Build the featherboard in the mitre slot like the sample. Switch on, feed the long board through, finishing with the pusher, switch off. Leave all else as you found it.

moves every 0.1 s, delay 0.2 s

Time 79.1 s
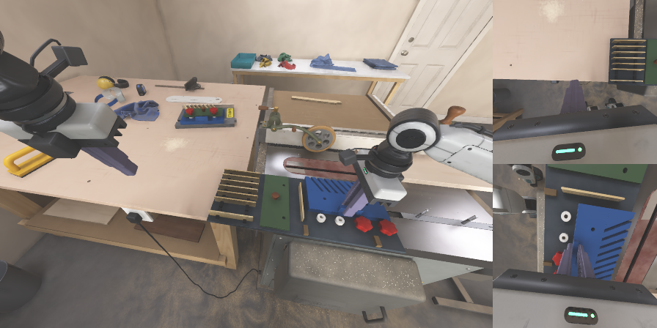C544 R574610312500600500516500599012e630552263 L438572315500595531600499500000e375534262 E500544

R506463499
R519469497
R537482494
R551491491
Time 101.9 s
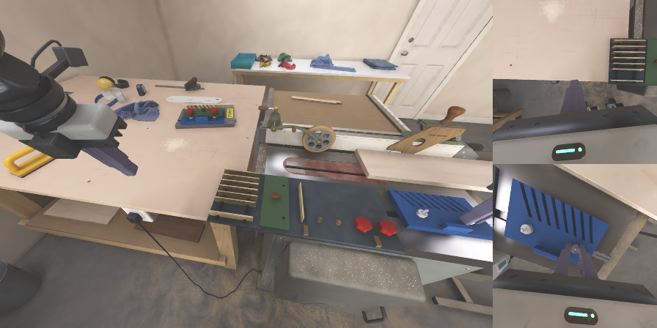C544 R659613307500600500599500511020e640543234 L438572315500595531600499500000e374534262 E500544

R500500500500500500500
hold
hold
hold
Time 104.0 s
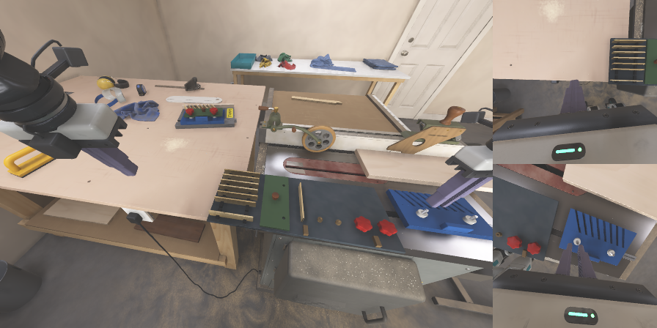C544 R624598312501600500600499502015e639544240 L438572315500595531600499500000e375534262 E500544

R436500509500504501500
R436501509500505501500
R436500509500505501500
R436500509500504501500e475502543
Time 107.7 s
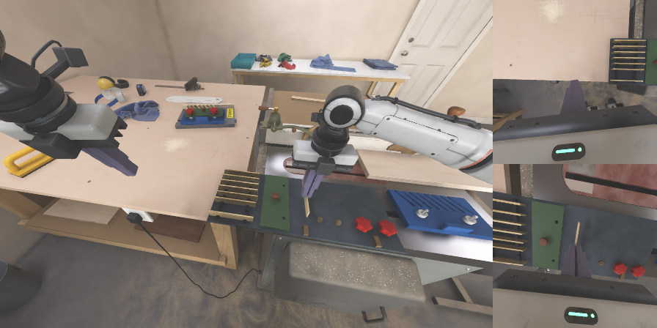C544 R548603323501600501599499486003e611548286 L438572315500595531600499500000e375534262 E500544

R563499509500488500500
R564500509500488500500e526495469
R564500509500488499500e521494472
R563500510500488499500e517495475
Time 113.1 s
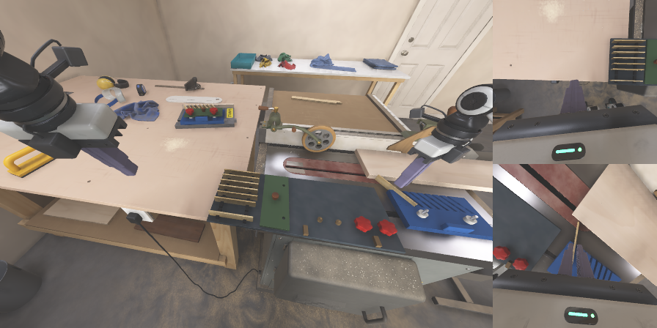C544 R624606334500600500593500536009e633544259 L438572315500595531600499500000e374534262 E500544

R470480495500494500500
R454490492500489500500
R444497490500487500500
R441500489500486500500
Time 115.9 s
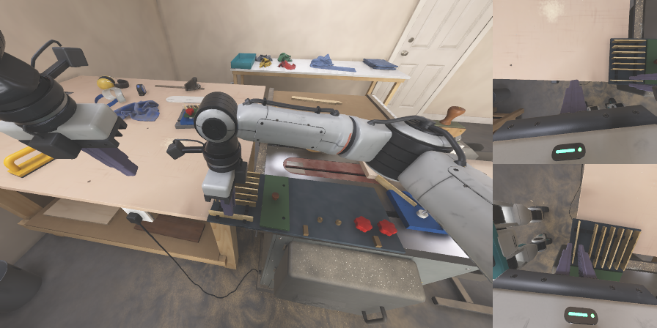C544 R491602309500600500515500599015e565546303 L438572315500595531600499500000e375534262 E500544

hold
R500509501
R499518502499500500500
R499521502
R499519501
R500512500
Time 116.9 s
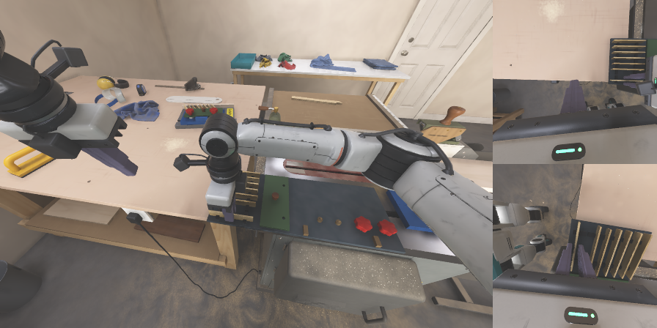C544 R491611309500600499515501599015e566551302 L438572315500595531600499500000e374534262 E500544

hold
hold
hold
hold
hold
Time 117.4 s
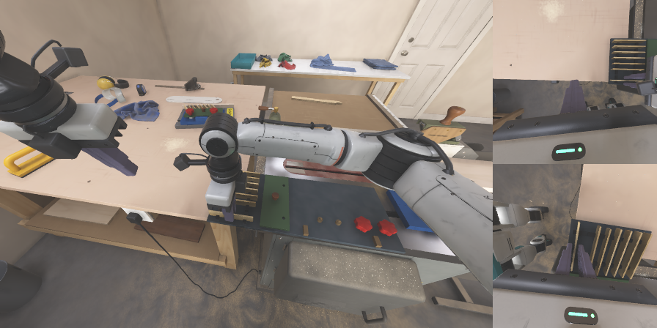C544 R491611309500600499516501599005e566551302 L438572315500595531600499500000e374534262 E500544

R500493500
R501479500e500487501
R511473502500502500500e510484501
R528480505500506500500e526488499
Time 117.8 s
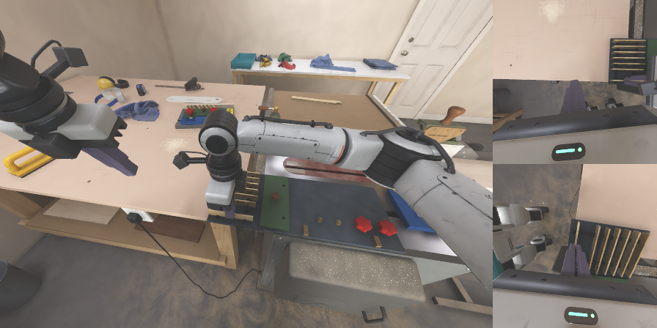C544 R491610309500600499516501599003e566550302 L438572315500595531600499500000e374534262 E500544

R544489508500509500500
R557495510500512499500
R564499510499514499500
R565500511499514500500
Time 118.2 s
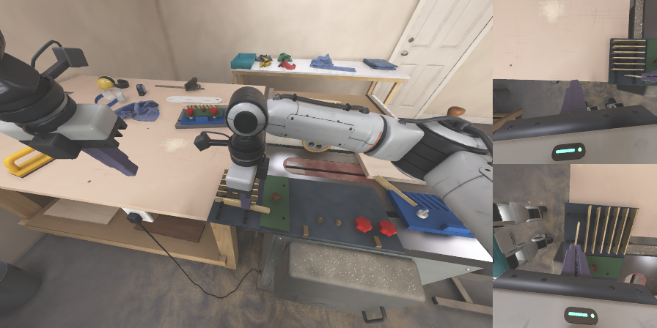C544 R505601312499600500526500597003e576545302 L438572315501595531600499500000e374534262 E500544

R565501511500514499500
R565500511500514499500
R564500511500514499500
R565500511499514499500e540496468
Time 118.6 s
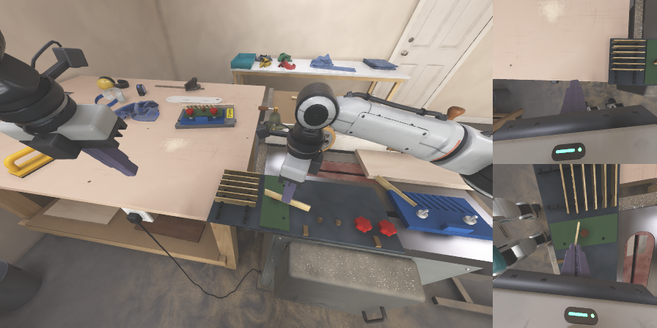C544 R530601316499600500544500590003e601547293 L438572315501595531600499500000e374534262 E500544

R565500511500514499500e537494466
R565500511500514499500
R564500511500514499500
R564500511500514500500
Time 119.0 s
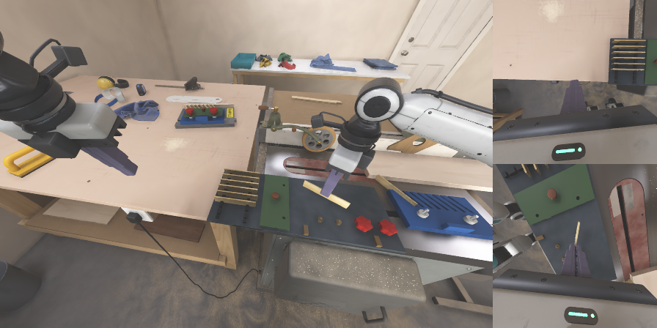C544 R563600322500600500564500577003e619545278 L438571315501595531600499500000e374534262 E500544

R565500512500514500500
R565500512500514499500
R565500511500514498500e510495482
R565500511501514499500e508494485
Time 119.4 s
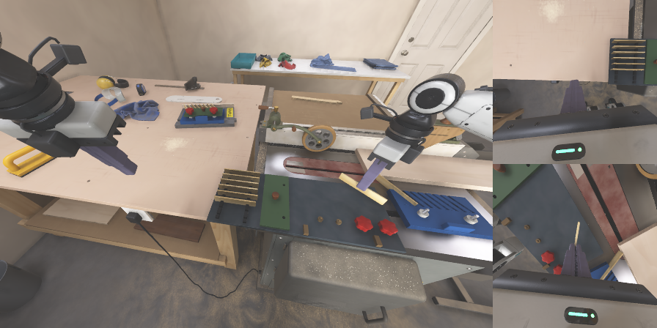C544 R591600327499600499579501561003e629544265 L438571315500595531600499500000e375534262 E500544

R563500511501513499500
R560501510500513499500
R547504509500510499500
R526511505500506499500
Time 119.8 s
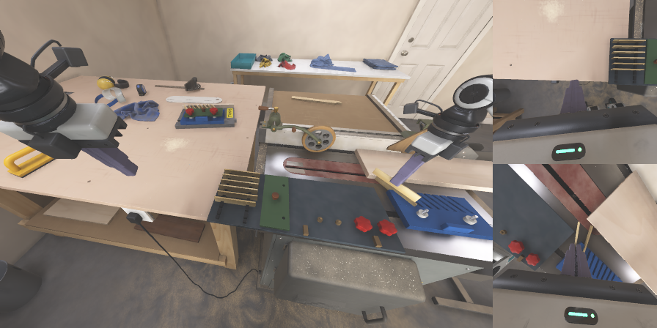C544 R616601331499600499589501546003e633543259 L438572315500595531600499500000e374534262 E500544

R509512503
R502507501
hold
hold
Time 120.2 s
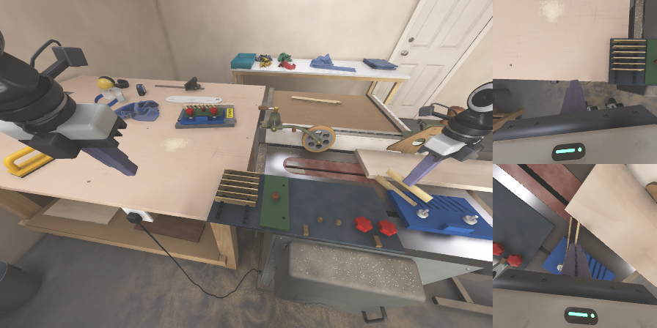C544 R630605334500600499593501536003e632544259 L438572315500595531600499500000e374534262 E500544

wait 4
R499502500503500501500
R499504499505500501500
R500505498506500502500
R500505499505499502500
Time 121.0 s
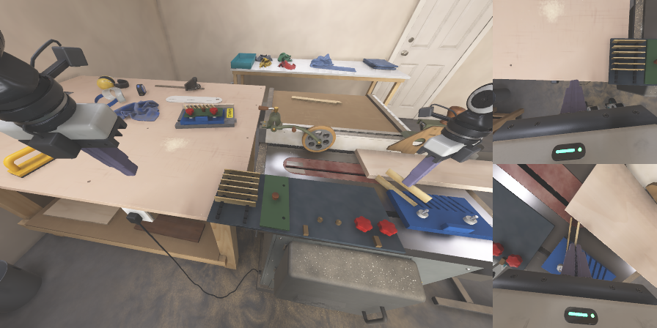C544 R629605334499600501593500536003e633544258 L438572315500595531600499500000e375534262 E500544

R499505500
R499506500
R500505500
R501504499
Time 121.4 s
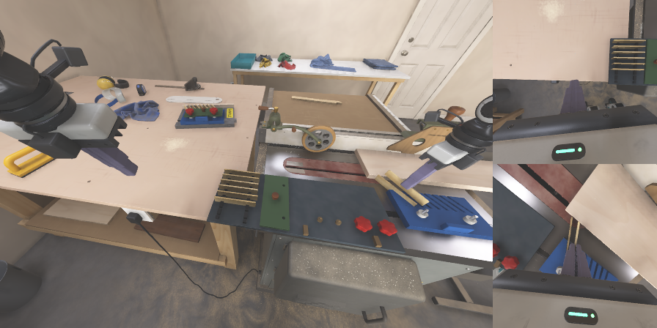C544 R629607333497600507593500537003e635545253 L438572315500595531600499500000e374534262 E500544

R501502498
R501501497
hold
R500502499499501500500
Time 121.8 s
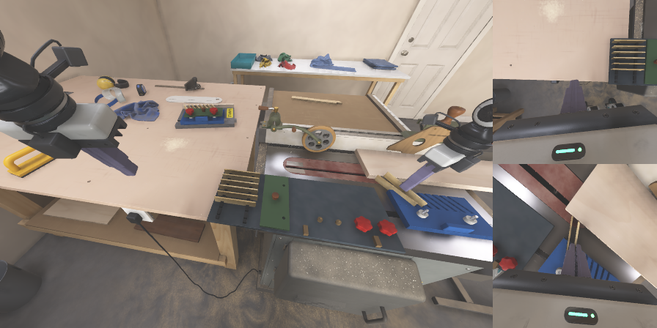C544 R629609333497600507593500537003e635545253 L438572315500595531600499500000e374534262 E500544

R500504500497500499500
R500506500496500498500
R500506501496500498500
R500506501497500499500
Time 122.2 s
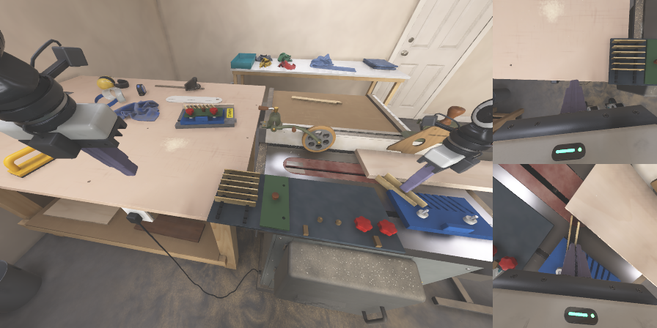C544 R630610332498600506593500537003e635546254 L438572315500595531600499500000e374534262 E500544

R500504501498500499500
R500503500
hold
hold
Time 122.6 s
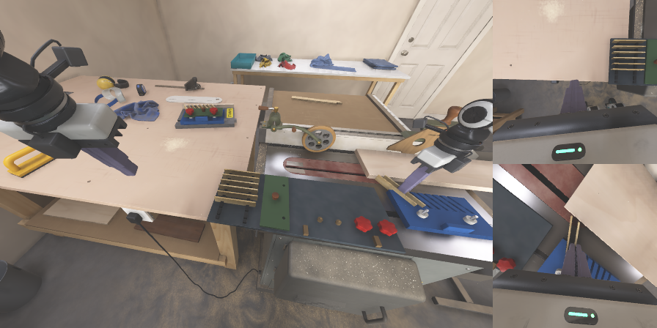C544 R630612333500600501593500537003e633546257 L438572315500595531600499500000e374534262 E500544

hold
R500501500500500500510
R500501500500500500507
hold
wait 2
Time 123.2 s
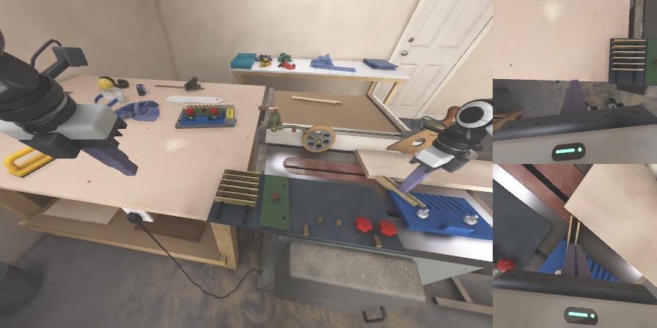C544 R630613333501600500593499537006e633546258 L438572315500595531600499500000e375534262 E500544

hold
R500492500
R500479500
R500477500
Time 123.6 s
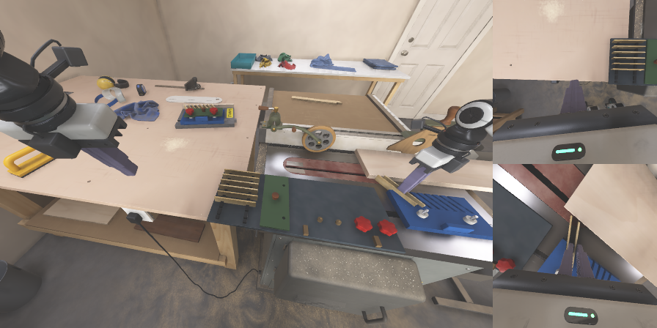C544 R630613332501600500593499537009e633546257 L438572315500595531600499500000e374534262 E500544

R500488500
R500498500
hold
hold
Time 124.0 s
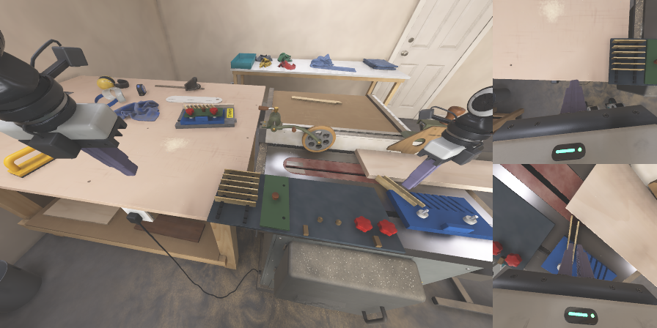C544 R630606332501600500593499537009e633545258 L438572315500595531600499500000e375534262 E500544

R494487500500499500506
R486476499500498500500
R469480497500494500500e500493501
R453490496500489500500
R444497496500487500500
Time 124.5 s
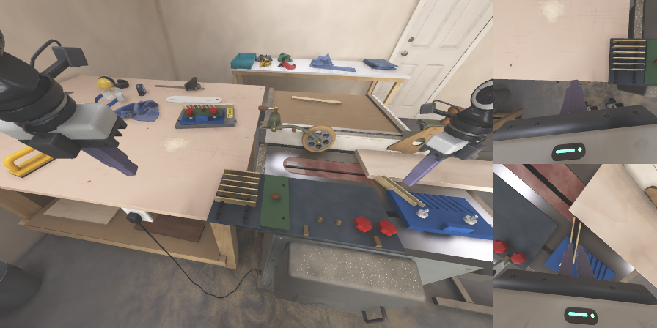C544 R627600332501600500592499538009e633544258 L438572315500595531600499500000e374534262 E500544

R439500496499487501500
R438501495499486501500
R438500495500486500500
R438500495500487500500e485499524
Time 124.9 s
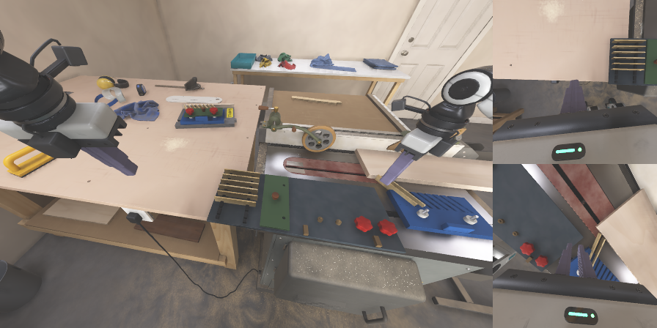C544 R604598330501600501584499554015e631543262 L438572315500595531600499500000e375534262 E500544

R438500495499487501500
R439500495499486501500
R439501495500486501500
R438500496500487501500
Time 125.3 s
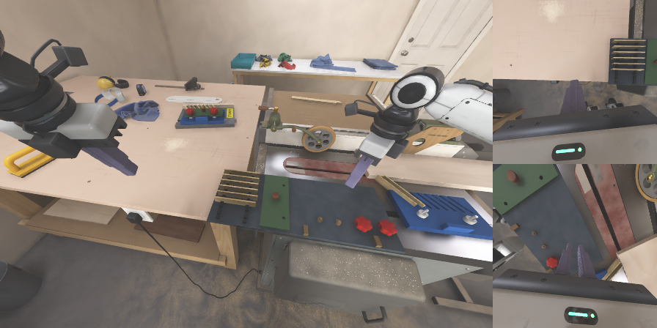C544 R580598329501600501573499568015e624544272 L438572315500595531600499500000e375534262 E500544

R438500496500487501500e467499530
R439500495500486500500
R439500495500486500500
R438500496500487501500
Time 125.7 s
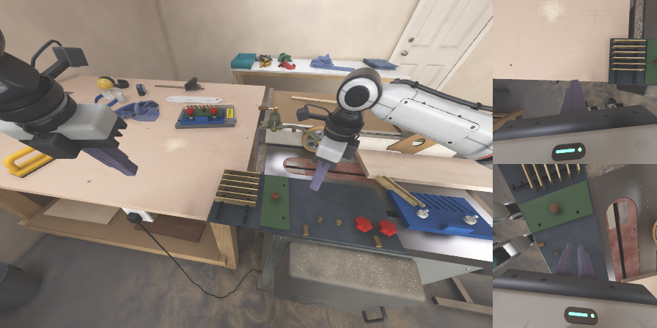C544 R549598326501600500555499583015e611545286 L438572315500595531600500500000e374534262 E500544

R438500496500487501500
R439500495500487501500e451495519
R440500495500487501500
R443500496500487501500
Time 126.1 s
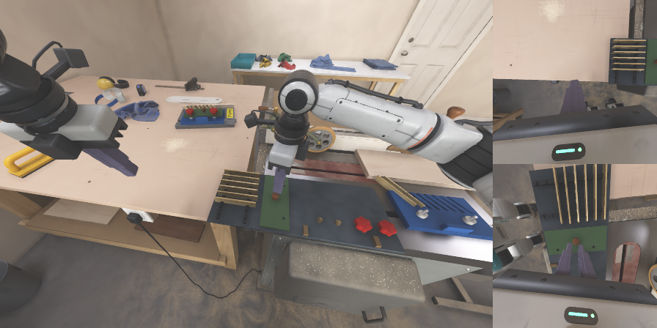C544 R522598324501600500537500593015e591545298 L438572315500595531600500501000e374534262 E500544

R450502496501489500500
R468509497501493500500
R487514499
R498510501
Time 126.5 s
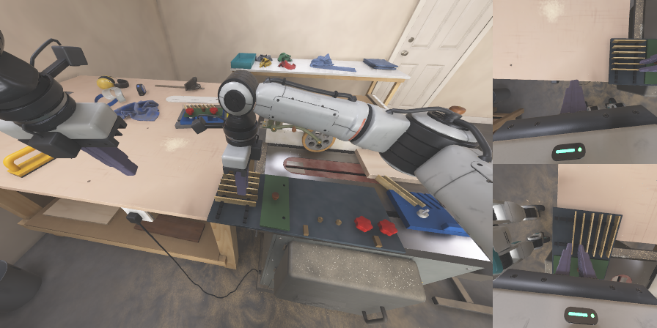C544 R497598322501600500519500598015e568543303 L438572315500595531600499501000e375534262 E500544

R500504501500500501500
R500501500
hold
hold
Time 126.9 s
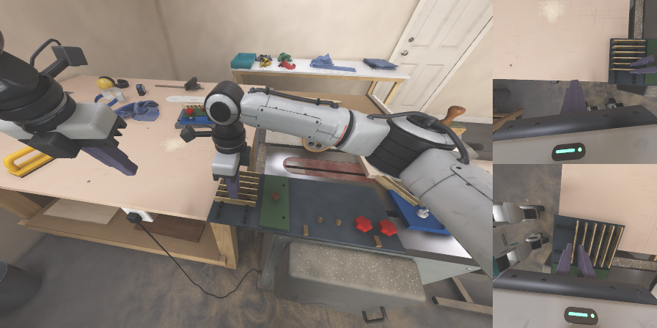C544 R494602321501600500516500599015e565545303 L438572315500595531600499500000e374534262 E500544

hold
hold
R499509500
R499517499
R499520499
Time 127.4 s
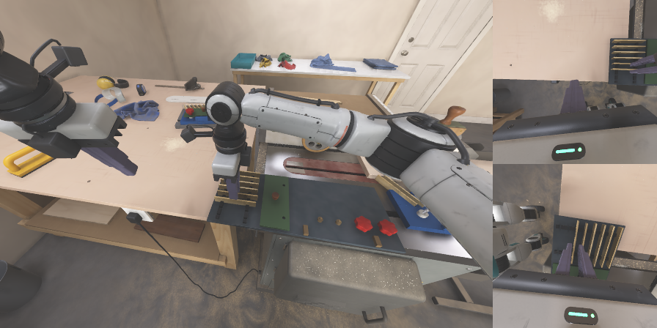C544 R494603322500600500516500599015e566545303 L438572315500595531600499500000e375534262 E500544

R499517500
R500511500
hold
hold
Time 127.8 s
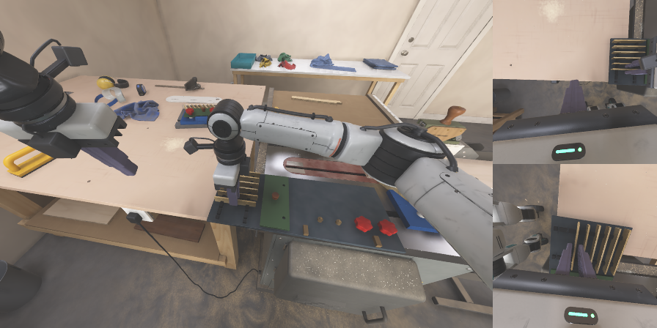C544 R493611321500600500516500599015e566549302 L438572315500595531600499500000e374534262 E500544

hold
R500500500500500501485
hold
hold
hold
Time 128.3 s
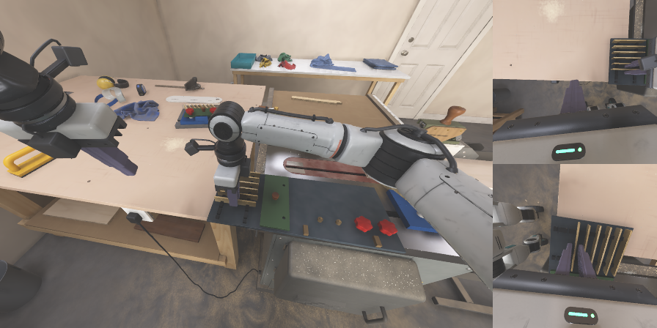C544 R493611321500600500516500599014e566550302 L438572315500595531600499500000e375534262 E500544

R500493500
R501480500
R508474501500501500500
R522478502500504499500
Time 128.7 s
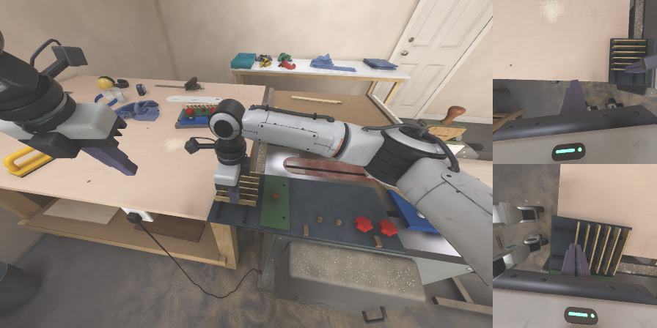C544 R493609321499600500516500599003e566549302 L438572315500595531600499500000e375534262 E500544

R538487503499508500500e532492497
R552494504499511500500e547497492
R559499504499513500500e553500487
R561501504500513499500
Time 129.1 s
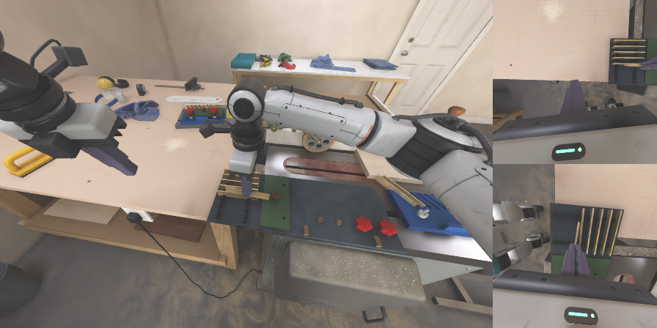C544 R506601322499600500524500597003e575545302 L438572315501595531600499500000e375534262 E500544

R561500505500513499500
R561500505499513499500
R561501504499512500500
R561501504500512500500
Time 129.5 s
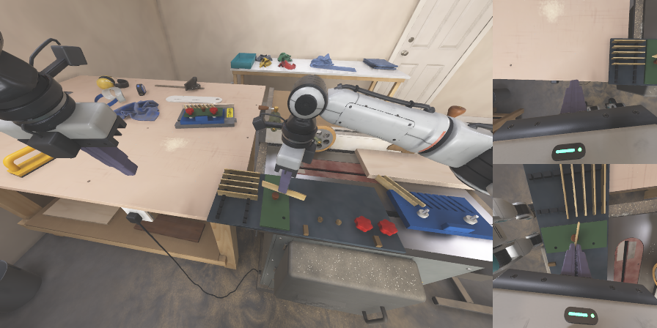C544 R532600324499600500543500590003e598545295 L438572315501595531600499500000e375534262 E500544

R561500504500513499500
R561499505500513499500e532494470
R561500505500513499500
R561500505500513500500
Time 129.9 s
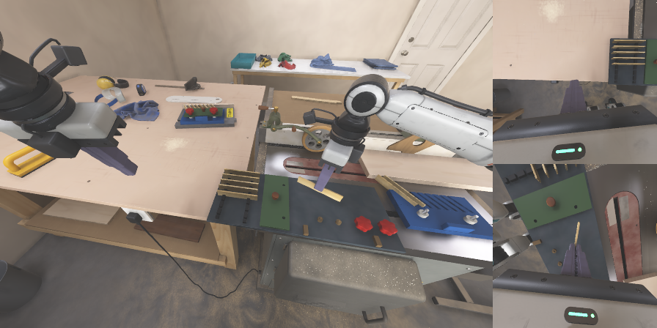C544 R556601326499600500558500582003e616546282 L438571315501595531600499500000e374534262 E500544

R561501505500513499500
R561500505500512499500
R561500505500512499500
R561500504500513500500e511494481
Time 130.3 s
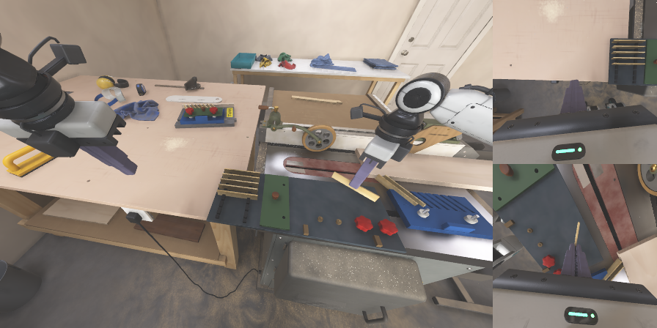C544 R586600329499600500574500567003e627544268 L438571315500595531600499500000e374534262 E500544

R561500504500513499500
R561500505500513499500
R559501505500512499500
R555500504500511499500
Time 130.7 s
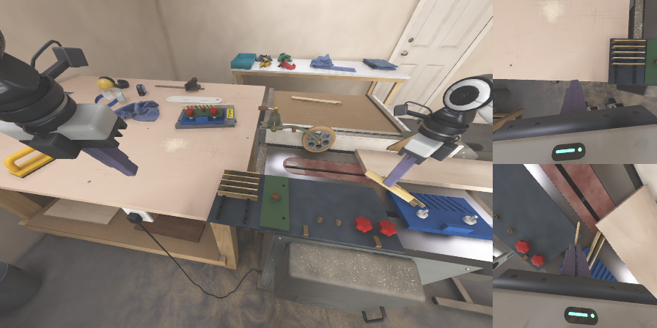C544 R610601330499600500585501553003e632543259 L438572315500595531600499500000e374534262 E500544

R542504503501509499500
R522511502501505499500
R508513501
hold
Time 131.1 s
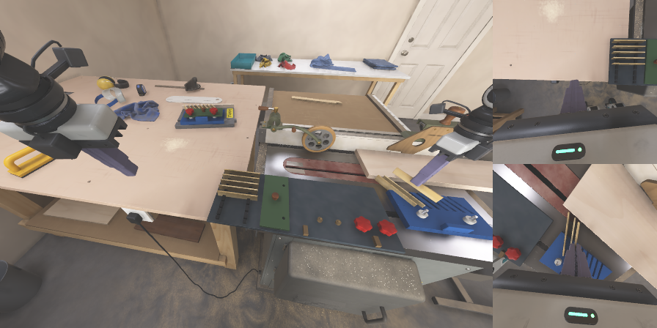C544 R633602332499600500592501538003e633544258 L438572315500595531600499500000e374534262 E500544

hold
hold
hold
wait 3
R499502501502500501500
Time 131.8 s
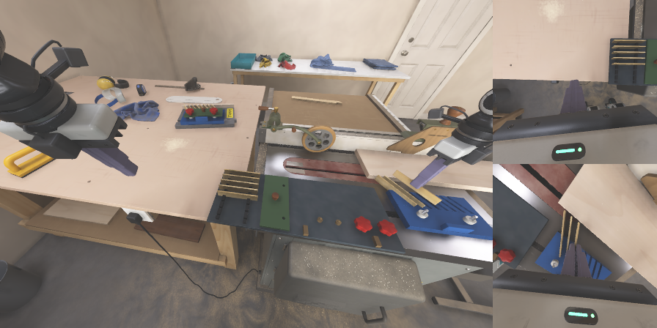C544 R635605332500600500593500537003e634544257 L438572315500595531600499500000e374534262 E500544

R499504501504500502500
R500505499505500502500
R499504499504500502500
R499505500
R500506501501500500500
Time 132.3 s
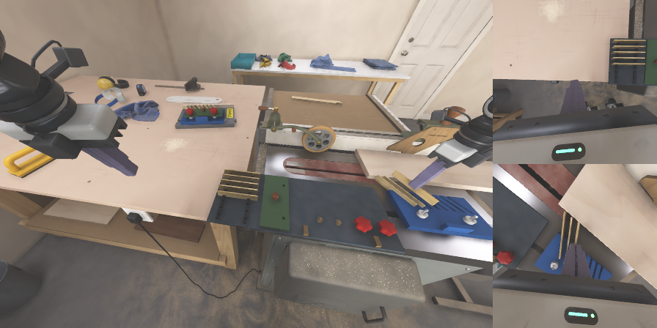C544 R635606332498600504593500537003e635545254 L438572315500595531600499500000e374534262 E500544

R501506500
R501504498
R501502498
R501501498
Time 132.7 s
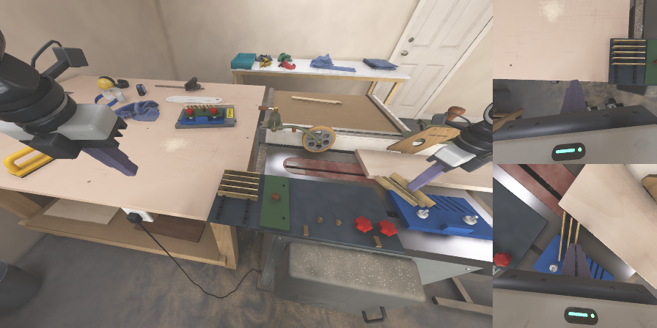C544 R635609332497600507593500537003e636545252 L438572315500595531600499500000e374534262 E500544

R500501498499500500500
R500502499
R500504500497500499500
R500506500495500498500
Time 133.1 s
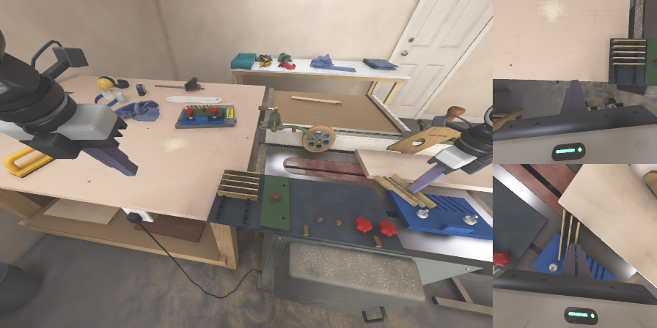C544 R635609332497600507593500537003e636545252 L438572315500595531600499500000e374534262 E500544

R499506500496500498500
R499506500497500499500
R500504500
R500503500499500500500
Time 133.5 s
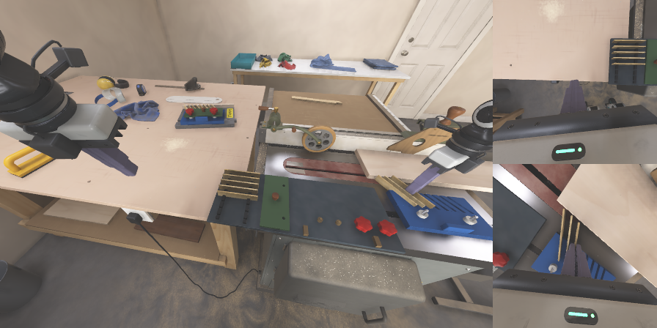C544 R635612332500600502593500537003e634546255 L438572315500595531600499500000e374534262 E500544

hold
hold
hold
R500501500500500500510
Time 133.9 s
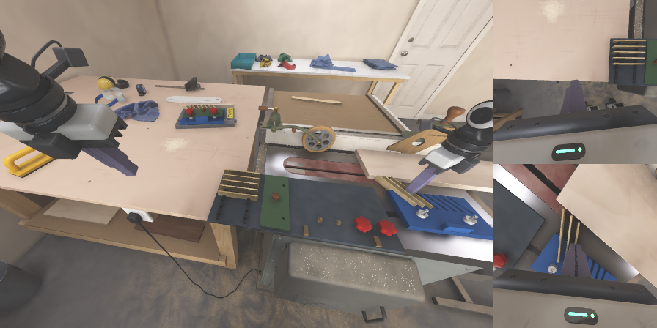C544 R635613332500600500593500537003e634547257 L438572315500595531600499500000e375534262 E500544

R500501500500500500507
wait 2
R499500500
hold
R500492500
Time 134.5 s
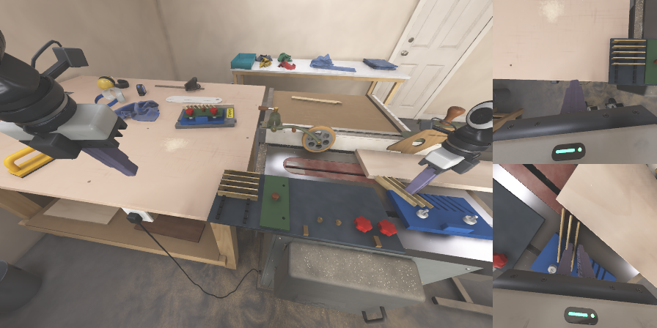C544 R635613332500600500593500537010e634547257 L438572315500595531600499500000e374534262 E500544

R500479500
R500477501
R500488500
hold
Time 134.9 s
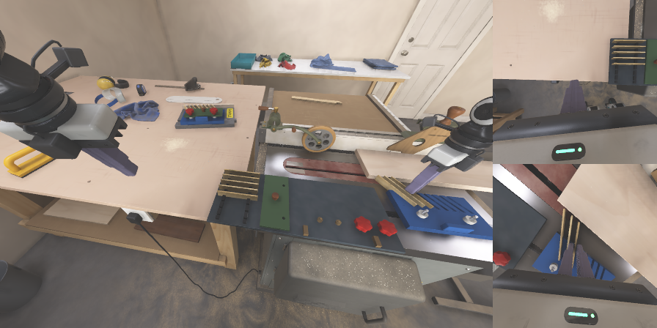C544 R635609332500600500593500538009e634546256 L438572315500595531600499500000e374534262 E500544

hold
hold
R494487500500500500506
R485476500500498500500
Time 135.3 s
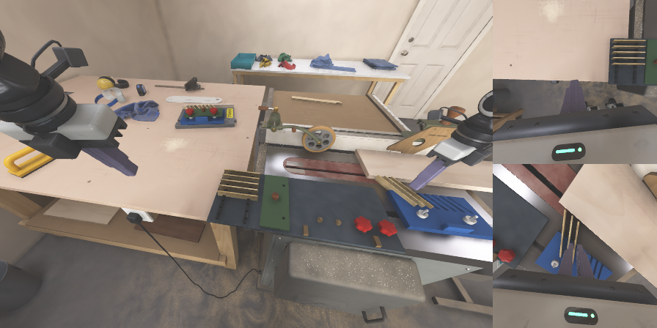C544 R635606332500600500593500538009e634545257 L438572315500595531600499500000e374534262 E500544

R468479500500493500500e499493504
R451491499500489500500e498496505
R441497499500487500500e496499509
R438499498499487501500
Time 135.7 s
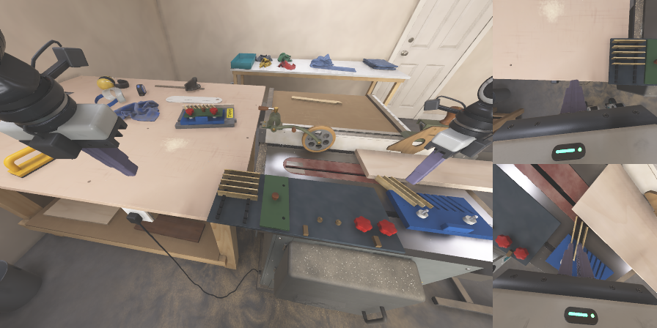C544 R625598332500600500590500544015e633543258 L438572315500595531600499500000e374534262 E500544

R437500498499487501500
R437501498500487500500
R437500498500486500500
R437500498500486501500e481499528
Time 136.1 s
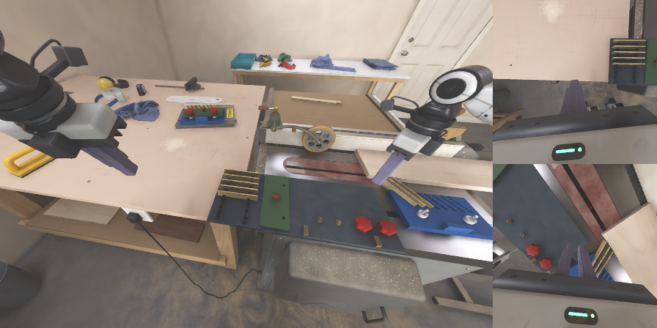C544 R597598331500600500579500561015e631543263 L438572315500595531600499500000e374534262 E500544

R437500499499487501500
R437500499500487501500
R437500498500487501500
R438500498500487501500
